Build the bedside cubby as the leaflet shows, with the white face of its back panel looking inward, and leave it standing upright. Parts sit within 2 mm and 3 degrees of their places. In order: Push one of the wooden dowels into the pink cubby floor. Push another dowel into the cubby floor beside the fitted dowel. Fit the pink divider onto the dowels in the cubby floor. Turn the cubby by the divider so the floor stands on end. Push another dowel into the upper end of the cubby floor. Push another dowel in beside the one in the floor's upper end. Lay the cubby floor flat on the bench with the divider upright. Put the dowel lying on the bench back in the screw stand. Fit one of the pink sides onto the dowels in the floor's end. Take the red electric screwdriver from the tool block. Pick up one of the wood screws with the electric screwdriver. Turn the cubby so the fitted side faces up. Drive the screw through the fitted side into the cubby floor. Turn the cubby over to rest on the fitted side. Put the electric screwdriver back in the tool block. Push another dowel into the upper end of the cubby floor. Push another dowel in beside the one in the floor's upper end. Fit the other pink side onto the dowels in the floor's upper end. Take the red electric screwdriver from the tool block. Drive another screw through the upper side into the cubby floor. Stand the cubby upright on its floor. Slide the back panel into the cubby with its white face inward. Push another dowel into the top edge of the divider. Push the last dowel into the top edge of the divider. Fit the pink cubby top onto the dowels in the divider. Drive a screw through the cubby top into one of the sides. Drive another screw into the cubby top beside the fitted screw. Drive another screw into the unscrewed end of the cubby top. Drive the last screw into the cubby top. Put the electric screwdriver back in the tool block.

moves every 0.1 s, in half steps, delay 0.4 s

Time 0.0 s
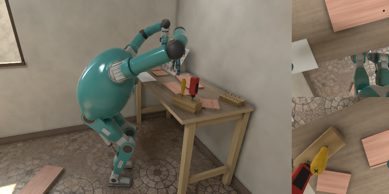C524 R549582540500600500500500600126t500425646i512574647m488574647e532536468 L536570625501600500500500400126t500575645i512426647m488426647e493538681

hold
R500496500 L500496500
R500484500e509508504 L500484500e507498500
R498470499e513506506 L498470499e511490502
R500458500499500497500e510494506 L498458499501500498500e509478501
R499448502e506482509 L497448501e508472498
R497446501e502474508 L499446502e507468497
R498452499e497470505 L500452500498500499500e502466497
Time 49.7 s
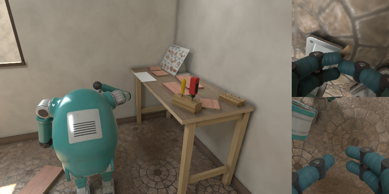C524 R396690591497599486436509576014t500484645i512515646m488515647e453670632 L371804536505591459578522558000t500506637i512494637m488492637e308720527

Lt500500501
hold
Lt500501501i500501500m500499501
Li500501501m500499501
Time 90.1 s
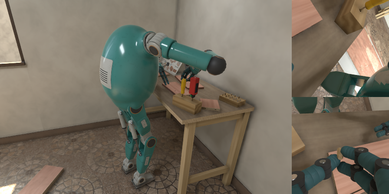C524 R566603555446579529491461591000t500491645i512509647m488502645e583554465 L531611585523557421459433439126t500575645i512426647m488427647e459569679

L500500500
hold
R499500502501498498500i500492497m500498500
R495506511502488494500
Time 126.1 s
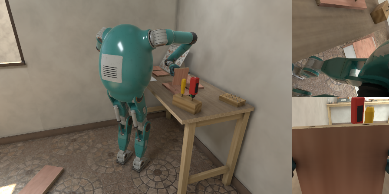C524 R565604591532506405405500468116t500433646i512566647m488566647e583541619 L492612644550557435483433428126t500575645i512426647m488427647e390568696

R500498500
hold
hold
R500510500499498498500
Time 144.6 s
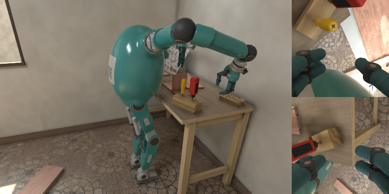C524 R596586471486586549526551418040t500471645i512528647m488528647e533512433 L554569539485585450475447419039t500529645i512472647m488472647e553535641

L516528560519478501500
L520536581525472501500
L521542590530468501500
L524546593532466500500
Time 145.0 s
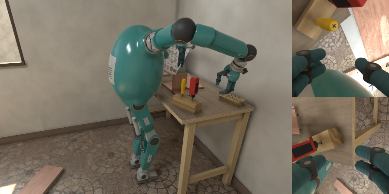C524 R596586470486586549526551418040t500471645i512528647m488528647e533512433 L554570541487587452478450416040t500529645i512472647m488472647e553534643

L524546593534466500500
L523546590532468501500
L522546588530468501500
L520542576525472501500
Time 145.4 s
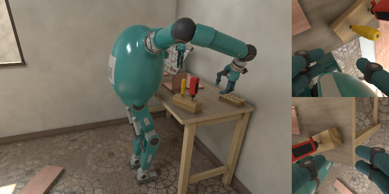C524 R596586470486586549526551418040t500471645i512528647m488528647e533512433 L560579561496595469499469405043t500531645i512470647m488470647e550531653

L519536563522478500500
L516530549517482500500
L510522536513486501500
L505512519507492498500
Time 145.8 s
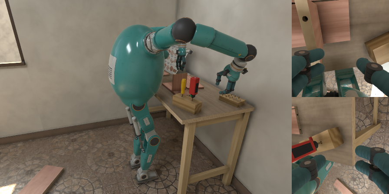C524 R596586470486586549526551418040t500471645i512528647m488528647e533512433 L565590582500600491524492403043t500531645i512470647m488470647e546529659

hold
hold
hold
hold
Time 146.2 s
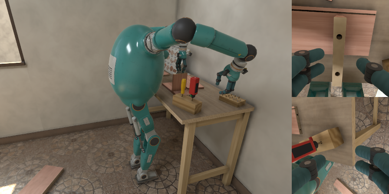C524 R596586470486586549526551418040t500471645i512528647m488528647e533512433 L567594588501600499533499406043t500531645i512470647m488470647e545529661

hold
hold
L498498499
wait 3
L502516501499502502500t500496500i500505500m500506500
L504530501499504502500
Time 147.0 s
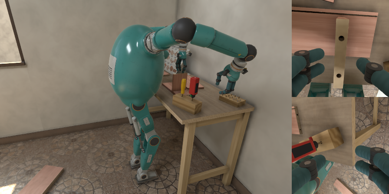C524 R596586470486586549526551418040t500471645i512528647m488528647e533512433 L567594588501600499533499405043t500531645i512470647m488470647e545529661

L504534500t500496500i500505500
L501530498t500499500i500501500m500501500
L498536499t500496499i500503499m500504499
L500546500t500498500i500502500m500501500
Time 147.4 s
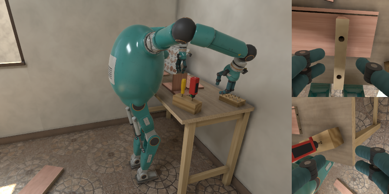C524 R596586470486586549526551418040t500471645i512528647m488528647e533512433 L567598589500600499531499405036t500527645i512474647m488475647e546531661

L500564500t500498500i500502500m500502500
L500576500t500496499i500504499m500504499
L500568500t500499500i500501500m500501500
L501548498i500499500m500499500
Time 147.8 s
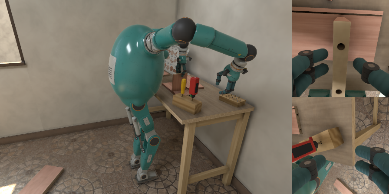C524 R596586470486586549526551418040t500471645i512528647m488528647e533512433 L567605588500600499531499405030t500525645i512477646m488477646e546536660

L500526500t500502501i500498501
Lt500501501
L500500500
hold
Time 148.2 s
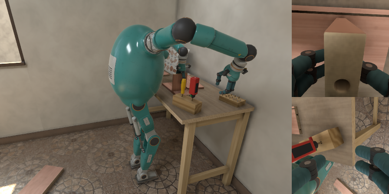C524 R596586470486586549526551418040t500471645i512528647m488528647e533512433 L568620588500600499531499405028t500523645i512478646m488478646e546545659

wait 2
Lt500495500i500505500m500505500
hold
Lt500495500i500506500
Lt500495500i500506500m500505500
Lt500495500i500505500m500505500
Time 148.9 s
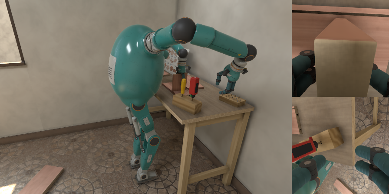C524 R596586470486586549526551418040t500471645i512528647m488528647e533512433 L568620588501600499531499405028t500523646i512478647m488478646e545545659

Lt500495500i500501500m500502500
Lt500499500i500502500
Lt500482491i500516493m500514494
Lt500466478i500530485m500528486
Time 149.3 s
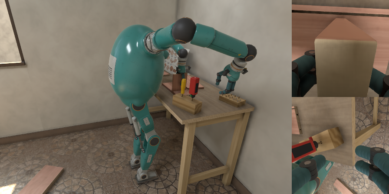C524 R596586470486586549526551418040t500471645i512528647m488528647e533512433 L568620588501600499531499405015t500516646i512483647m488484647e545545659

Lt500457466i500538477m500537478
hold
Lt500459468
hold
hold
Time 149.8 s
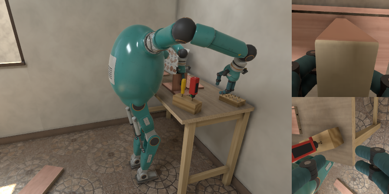C524 R596586470486586549526551418040t500471645i512528647m488528647e533512433 L568621588500600499531499405011t500513644i512485646m488485646e545546658

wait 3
L500496500
hold
hold
L500498500508500501500
L501498498518500505500
L501498496521500508500
L501492498521500508500
L501466498521500506500t500461471i500538477m500537478
L503436497521502506500
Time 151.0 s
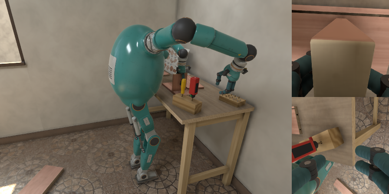C524 R596586470486586549526551418040t500471645i512528647m488528647e533512433 L568621588499600506531506405011t500512644i512485646m488485646e548545655

L510418497521508506500
L517416496522514504500
L524434492525522503500
L531458493526528504500e514458437
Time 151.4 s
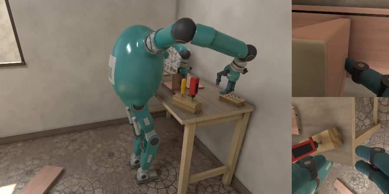C524 R596586470486586549526551418040t500471645i512528647m488528647e533512433 L568616588494598519531520407010t500512643i512484647m488484647e552539646

L533470493527530502500i500539476m500538477e511452433
L534470496525530501500e506450434
L532472495525530501500e501456436
L532474495526530499500e497456435
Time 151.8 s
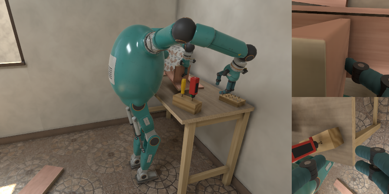C524 R596586470486586549526551418040t500471645i512528647m488528647e533512433 L573601587496593538515538409010t500512643i512484647m488484647e555529635

L532478495526532499500e497464441
L534480496525532497500e496478454
L534484496522532493500e495486462
L534486496521534491500
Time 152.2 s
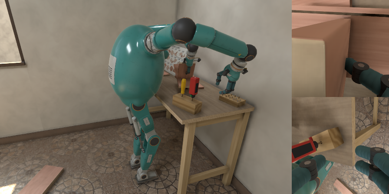C524 R596586470486586549526551418040t500471645i512528647m488528647e533512433 L580595587506584554494554416010t500512643i512484647m488484647e555519622

L532490495519534490500t500462472i500539475m500538476
L532494495519534490500
L534492496519534490500
L534492496519534490500
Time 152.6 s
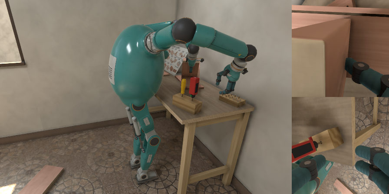C524 R596586470486586549526551418040t500471645i512528647m488528647e533512433 L588592586523574562477567429010t500512643i512484647m488484647e554515614

L534492496520534488500
L533494498520534488500
L531496497518532486500
L530500499517532483500
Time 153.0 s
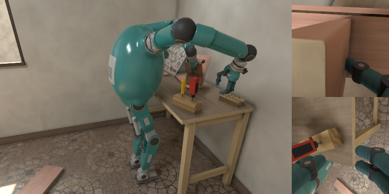C524 R596586470486586549526551418040t500471645i512528647m488528647e533512433 L595591585542566563467575443010t500512643i512484647m488484646e554513610

L530504499515532482500
L530508499514530480500
L530510499513530477500
L530510499513532477500t500462473
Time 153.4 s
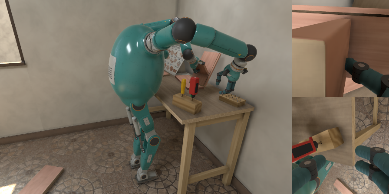C524 R596586470486586549526551418040t500471645i512528647m488528647e533512433 L603590585563553557462585463010t500512643i512484647m488484646e553512608

L530510499513530477500
L529514498513528477500
L526530499510524478500
L519544501510520480500e507564494
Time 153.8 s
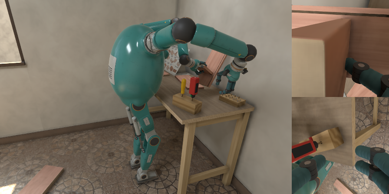C524 R596586470486586549526551418040t500471645i512528647m488528647e533512433 L611593584581538544468593480010t500512643i512484647m488484646e553514606

L509550499506512483500e506572496
L503548499505504487500
L496548499504500491500
L491544496502500490500
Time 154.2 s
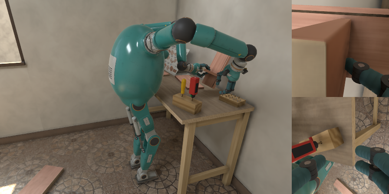C524 R596586470486586549526551418040t500471645i512528647m488528647e533512433 L617598584593522529479598493010t500512643i512484647m488485646e554523604

L477536493503500486500
L465528491505500482500
L459526489504500484500t500463474i500540474m500539475
L464524488505500487500
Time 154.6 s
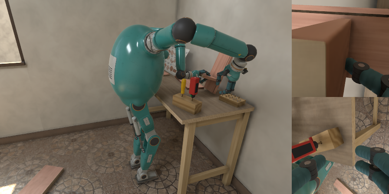C524 R596586470486586549526551418040t500471645i512528647m488528647e533512433 L618609583595514527486599497010t500512643i512485647m488485646e554536601

L481516495
L494506498t500461472i500538476m500537477
hold
hold
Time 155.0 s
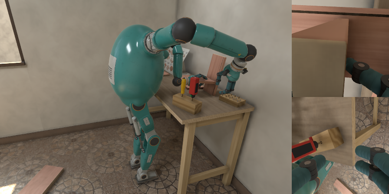C524 R596586470486586549526551418040t500471645i512528647m488528647e533512433 L611615582596502527498600499011t500513644i512485646m488485646e551547596

hold
hold
R520510527494494498500t500504500i500495500m500495500
R540524556491490496500t500511500i500488500m500488500
R556534577487486495500t500511500i500488500m500488500
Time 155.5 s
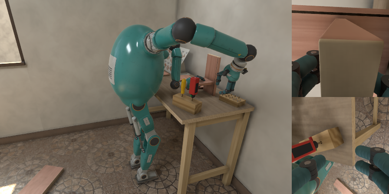C524 R596586470486586549526551418040t500471645i512528647m488528647e533512433 L609616581596499527501600500011t500513644i512485646m488486645e550548596

R561536586486484492500t500502499i500498499m500498499
R562538590484482492500t500510497i500492498m500492498
R562538590484484492500t500502500i500498500m500498500
R564538591485484490500t500510497i500491498m500491498
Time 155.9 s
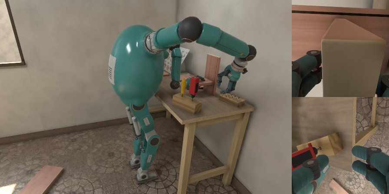C524 R604591481485589542532545417022t500480645i512519647m488519647e545511437 L609616581596499527501600500011t500513644i512485646m488486645e550548596

R564538589485484490500t500515494i500487495m500487495e593502576
R562538590485484490500t500500501i500499500m500499500e590502588
R562538590485484490500t500503500i500497500m500497500
R560540589485484490500t500490505i500508504m500508504
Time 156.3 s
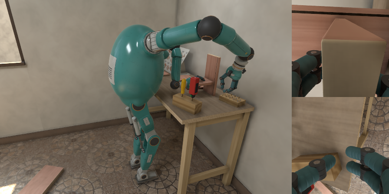C524 R617599500485594530546533418012t500486644i512514646m488514646e567511449 L609616581596499527500600500011t500513644i512486646m488486645e551548596

R561538592485484488500i500506502
R559538591485484488500
R557538586485484488500m500502500
R550534577487486489500e534528601
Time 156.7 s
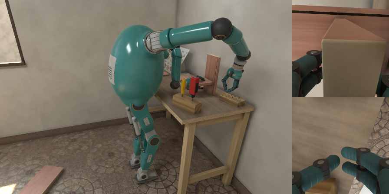C524 R630608520489598517558520421002t500490643i512510645m488510645e585514470 L609616581596499527500600500011t500513644i512486646m488486645e551548596

R543528566489488489500
R534520552491490490500
R524518537494494493500
R514508520497498497500
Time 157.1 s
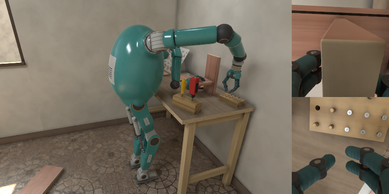C524 R644617541496600504569506428014t500484646i512515646m488515646e596521493 L609616581596500527500600500011t500513644i512486646m488486645e551548596

hold
hold
R501500498
hold
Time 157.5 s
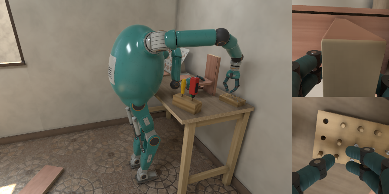C524 R648621547500600500572500431014t500484646i512515646m488515646e598525505 L609616581596500527500600500011t500513644i512485646m488486645e551548596

hold
hold
hold
R500498500
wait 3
R501524503
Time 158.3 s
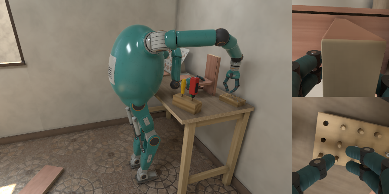C524 R648620547500600500572500431014t500484646i512515646m488515646e598525504 L609616581596500527500600500011t500513644i512486646m488486645e551548596

R501546503500498500500
R501546503
R501532503
R500518500
hold
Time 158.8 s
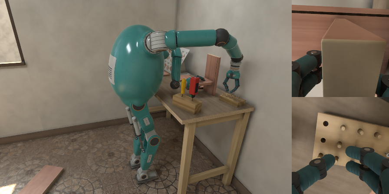C524 R648624547500600500572500431014t500484646i512515646m488515646e598529506 L609616581596500527500600500011t500513644i512485646m488486645e551548596

hold
hold
hold
R500502500
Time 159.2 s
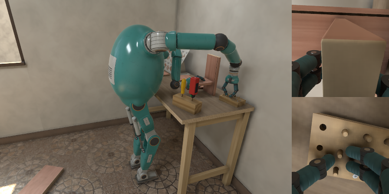C524 R648630548500600500573500431014t500484646i512515646m488515646e598532507 L609616581596500527500600500011t500513644i512486646m488486645e551548596

R500504500
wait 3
Rt500505500i500495500m500496500
R502500501
Rt500505500m500496500
Rt500505500i500495500m500495500
Rt500505500i500495500
Rt500503500i500498500m500495500
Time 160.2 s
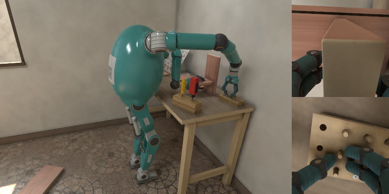C524 R648630548500600500573500431006t500488646i512511647m488512646e598532507 L609616581596500527500600500011t500513644i512486646m488486645e551548596

Rt500500499i500500499m500495500
Rt500504498i500496498m500499499
Rt500508496i500493497m500497498
R500498500t500512495i500490496m500495497
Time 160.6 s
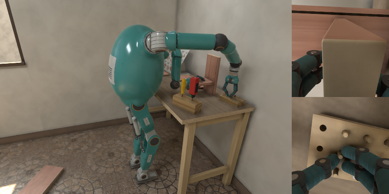C524 R648629548500600500573500431001t500491646i512510647m488508647e598532507 L609616581596500527500600500011t500513644i512486646m488486645e551548596

Rt500514493i500487494m500492496
R500496500i500486494
Rt500512494
hold
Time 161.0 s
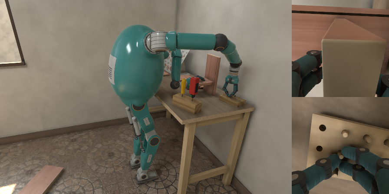C524 R648630548500600500573500431000t500493645i512510647m488504645e598532507 L609616581596500527500600500011t500513644i512486646m488486645e551548596

hold
hold
R500490500
R500478500e500480500
R500468500
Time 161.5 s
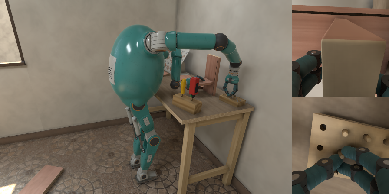C524 R648629548500600500573500431000t500494644i512510647m488502644e598532506 L609616581596500527500600500011t500513644i512486646m488486645e551548596

R501462503
R502446511501496503500
R503430527501494503500
R505414538502490501500
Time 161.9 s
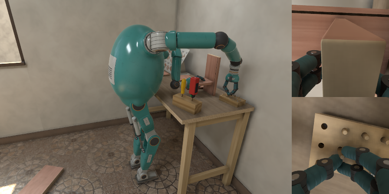C524 R648625548500600500573500431000t500494644i512510647m488502644e598528506 L609616581596500527500600500011t500513644i512486646m488486645e551548596

R504404546502488501500e496454522
R500400549502488501500e494452528
R498402551502488501500e491458529
R493400551502486501500e489456528
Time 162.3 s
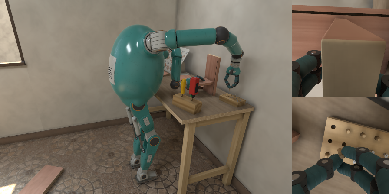C524 R649607554499600501576501436000t500494644i512510647m488502644e598521506 L609616581596500527500600500011t500513644i512486646m488486645e551548596

R486404553501486498500e487456527
R477408555500486496500t500511495i500485494e486454525
R470406557498484493500e481448523 L502500501
R461414556499484491500e479448522
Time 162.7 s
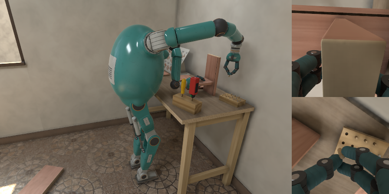C524 R648588564499600503582502442000t500494644i512510647m488502644e596511512 L609616581596499527500600500011t500513644i512485646m488486645e551548596

R452416557500484489500e476446519
R444428556498482489500e475448516
R436442555497482490500e475454516
R435458548499484491500e478460513
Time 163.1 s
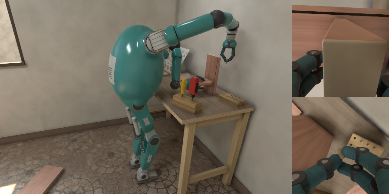C524 R642568576504600502588498452000t500494645i512509647m488502644e592500517 L609616581596500527500600500011t500514644i512486646m488486645e551548596

R439472541499486491500
R450488530498490493500
R461494524500492496500i500484493
R480498512
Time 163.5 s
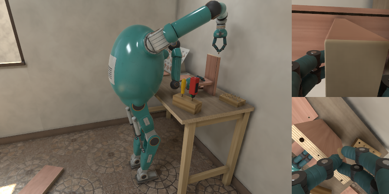C524 R627553589513599502593489465000t500494645i512509647m488502644e586489520 L609616581596500527500600500011t500514644i512486646m488486645e551548596

R495500502
hold
hold
hold
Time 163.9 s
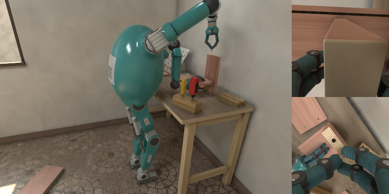C524 R620552593516599502594486470000t500494645i512509647m488502644e584486522 L609616581596500527500600500011t500514644i512486646m488486645e551548596

R500514506500500494500
R499528513500500489500
R497530514500500489500
R499524508501500492500
R499512502
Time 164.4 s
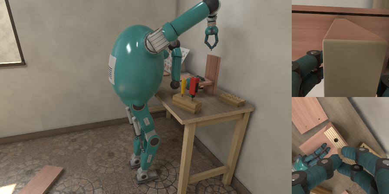C524 R620554594519598503594483470000t500494645i512509647m488502644e584486522 L609616581596500527500600500011t500514644i512486646m488486645e551548596

R500504500
hold
hold
hold
